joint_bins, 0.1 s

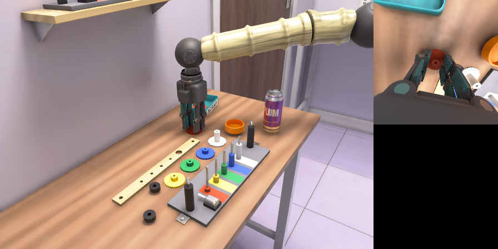R joints 114 25 65 77 -65 -81 -53, 878 -91 27, 0 0 -100, -99 -15 0, 31. Torso joints 399. Camera 294 456 488, 65 -57 -50, -69 -72 -6

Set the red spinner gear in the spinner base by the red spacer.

128 128 128 128 128 128 128 0 128
